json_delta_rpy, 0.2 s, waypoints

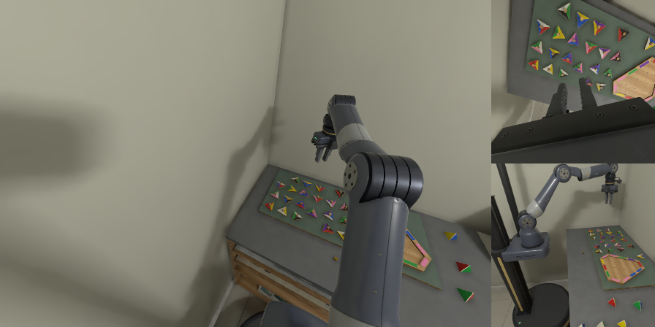R 645 147 322, -1 0 -100, 60 -80 0, 24. Base. Camera 17 192 768, 68 33 -66, 44 -90 0

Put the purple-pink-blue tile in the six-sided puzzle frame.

{"arm": {"position": {"x": 6.9, "y": -17.4, "z": -20.0}, "rotation": {"roll": -0.1, "pitch": 0.1, "yaw": -9.5}}, "base": {"forward": 0.1, "left": 0.2, "turn_left": 0.0}}
